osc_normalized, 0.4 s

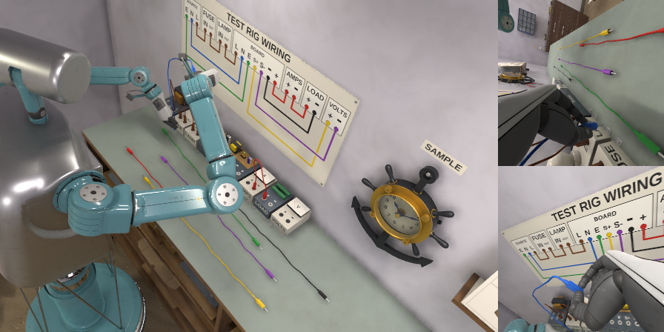R 536 25 413, 4 86 -51, 99 -11 -11, 1, tips 17 34 106, 19 56 108, 6 44 64. L 561 177 88, 51 -7 -86, 20 98 4, 0, tips 15 -37 125, 16 -58 126, 7 -44 63. Base. Camera -82 -793 1136, 52 44 -73, 74 -65 13

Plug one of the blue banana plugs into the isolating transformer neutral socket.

[-0.044, -0.057, -0.501, -0.010, -0.058, -0.133, 1.00, 0.000, 0.000, 0.000, 0.000, 0.000, 0.000, 0.000, 0.000, 0.000, 0.052, 0.439, 0.104, -0.035, -0.036, 0.165, 1.00, 0.000, 0.000, 0.000, 0.000, 0.000, 0.000, 0.000, 0.000, 0.000, 0.000, 0.000, 0.000]
